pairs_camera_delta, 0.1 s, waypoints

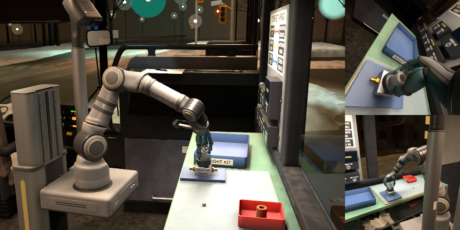R 118 145 1411, 0 98 21, 53 -18 83, 47, tips 12 10 105, 18 69 105, 3 70 105. Base. Camera 1424, 0 -97 -22

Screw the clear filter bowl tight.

position x=+0 y=+0 z=+0 rotation rx=+0.1 ry=+20.1 rz=+4.5 grip=-14 thumb thumb_x=+1 thumb_y=+20 thumb_z=-3 index index_x=-1 index_y=-13 index_z=-2 middle middle_x=+0 middle_y=-7 middle_z=-1 | base forward=+0 left=+0 turn_left=+0.0
